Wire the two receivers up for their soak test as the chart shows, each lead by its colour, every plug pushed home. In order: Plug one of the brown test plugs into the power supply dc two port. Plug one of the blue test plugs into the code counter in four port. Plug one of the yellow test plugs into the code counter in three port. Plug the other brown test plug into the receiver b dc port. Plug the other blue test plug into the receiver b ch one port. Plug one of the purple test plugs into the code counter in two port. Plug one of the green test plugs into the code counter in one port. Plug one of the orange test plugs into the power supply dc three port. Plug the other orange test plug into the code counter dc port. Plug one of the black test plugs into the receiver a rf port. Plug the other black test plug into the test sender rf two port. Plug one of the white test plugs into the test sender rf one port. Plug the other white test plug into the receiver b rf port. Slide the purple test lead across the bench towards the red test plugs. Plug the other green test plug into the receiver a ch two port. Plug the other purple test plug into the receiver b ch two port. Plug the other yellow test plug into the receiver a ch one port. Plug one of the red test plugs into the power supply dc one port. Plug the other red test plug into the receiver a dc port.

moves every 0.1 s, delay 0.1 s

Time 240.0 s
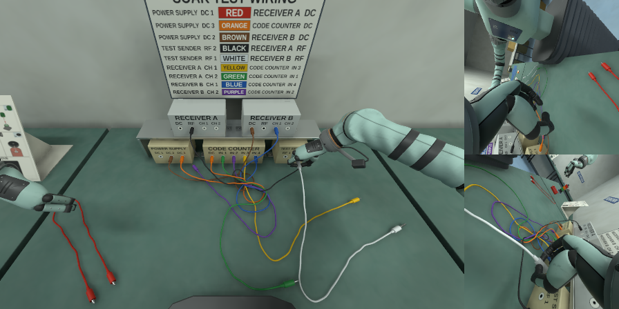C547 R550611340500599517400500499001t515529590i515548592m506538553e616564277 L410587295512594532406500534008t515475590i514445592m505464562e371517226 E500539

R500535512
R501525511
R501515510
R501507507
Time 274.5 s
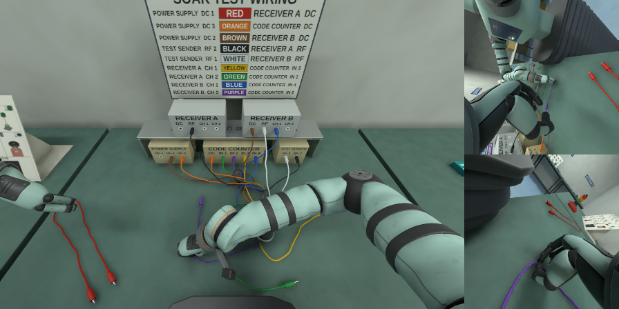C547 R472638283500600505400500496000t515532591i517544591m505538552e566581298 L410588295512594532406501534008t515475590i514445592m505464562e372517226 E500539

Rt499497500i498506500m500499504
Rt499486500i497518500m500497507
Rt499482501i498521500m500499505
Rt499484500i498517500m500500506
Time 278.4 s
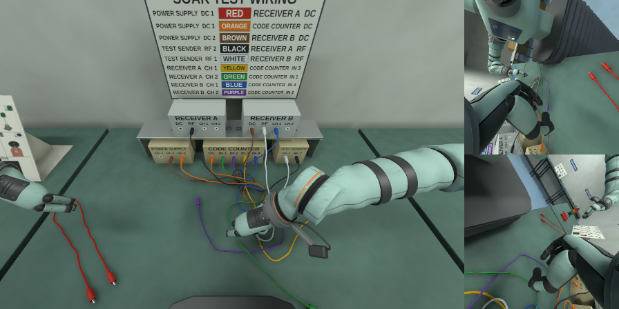C547 R509605287497599515401499486010t514523591i515554591m505536562e602551292 L410588295512594532406501534008t515475590i514445592m505464562e371517226 E500539

R524491501t500501500i499500500m500500501e520493480
R517493501501498500500t500501500i500498500m500501500e519520480
R516494501t500501500i500501500m500500501e517556476
R518494501501499500500e512566473
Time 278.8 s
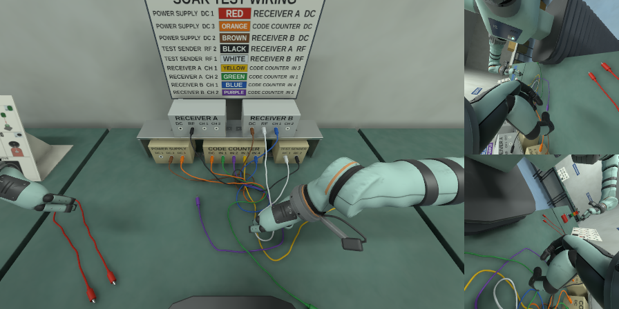C547 R518602288497598517401500483009t514524590i515554591m505536562e614550281 L410588295512594532406501534008t515475590i514445592m505464562e371517227 E500539

R527492502502499500500i500501500e512554466
R540488503504498500500e521524457
R548488503504497500500e528493452
R550489503504496500500e527476451
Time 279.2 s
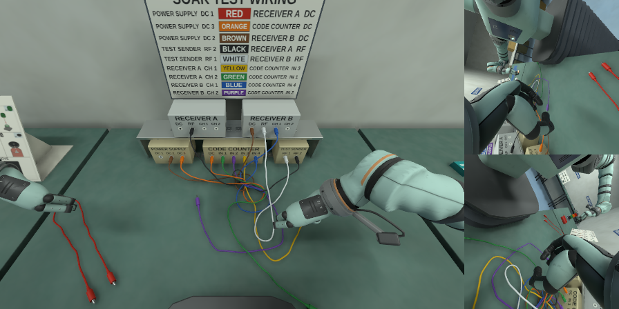C547 R533597290495598521402499480008t514525590i515554591m505536563e622570265 L410588295512594532406501534008t515475590i514445592m505464562e371517226 E500539

R550490504503496500500e523472451
R550491504503497500500e517474452
R550491505504497500500e511481456
R551492504503496500500e506493463
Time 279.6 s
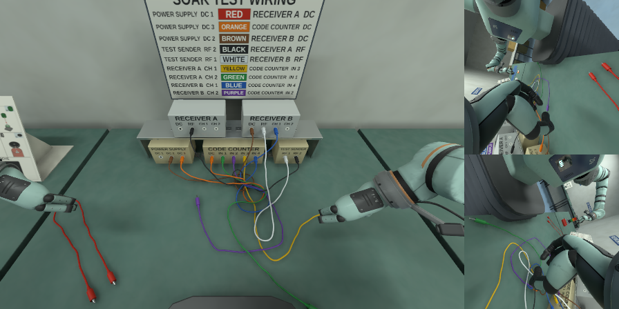C547 R555593292492596526403499474008t514525590i515554591m505536563e632559243 L410588296512594532406501534008t515475590i514445592m505464562e371518227 E500539

R551492504503496500500
R551491504503497500500
R547491504503497500500
R541493503503497500500
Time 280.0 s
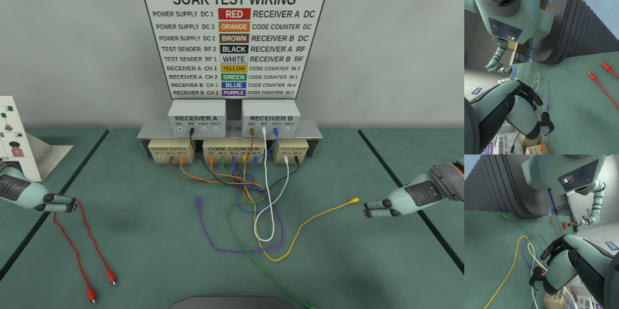C547 R574590294489595530405499469008t514525590i515554591m505536563e634559228 L410588296512594532406501534008t515475590i514445592m505464562e371518227 E500539

R528495502
R513497501
R503498500500500499500
R500499499
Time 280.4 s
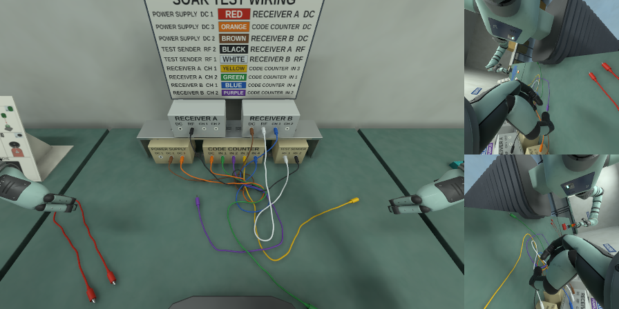C547 R587588295488594532406499466008t514525590i515554591m505536563e634560224 L410588296512594532406500534008t515475590i514445592m505464562e371518227 E500539

hold
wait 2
R499499499
hold
hold
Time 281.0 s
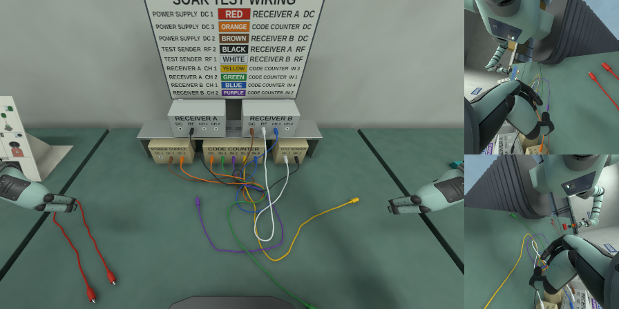C547 R587588295488594532406500466008t514525590i515554591m505536563e634560224 L410588296512594532406500534008t515475590i514445592m505464562e371518227 E500539

hold
B500496500
B500487500
B500474500
B500461501
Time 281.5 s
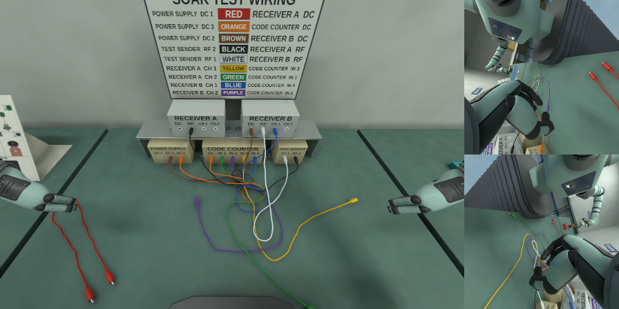C547 R587588295489594532406500466008t514525590i515554591m505536563e636560224 L411588296512594532406501534008t515475590i514445592m505464562e373518227 E500539

B500451501
B500444501
B500441501
B500442501
